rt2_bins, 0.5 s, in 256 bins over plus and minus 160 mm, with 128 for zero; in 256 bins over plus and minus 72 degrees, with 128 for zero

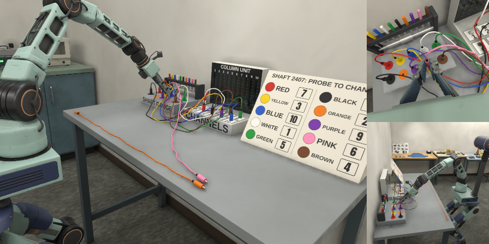R 722 211 102, 64 -9 -77, -14 -99 1, 12. Base. Camera -111 -848 402, 63 70 -33, 75 -66 3

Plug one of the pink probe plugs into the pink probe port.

0 129 128 123 128 128 128 255 128 128 128
